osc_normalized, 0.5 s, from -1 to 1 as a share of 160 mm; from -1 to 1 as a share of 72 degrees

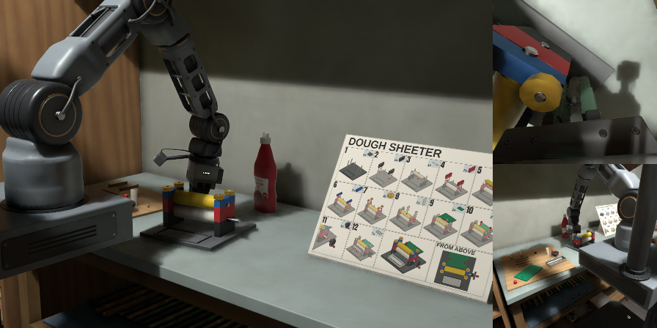R 469 18 47, -14 10 -99, 57 82 0, 17. Base. Camera -605 -1067 483, 74 64 -22, 66 -75 0

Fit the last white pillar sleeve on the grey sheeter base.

[-0.002, 0.000, -0.009, 0.000, 0.000, 0.000, 0.39, 0.000, 0.000, 0.000]
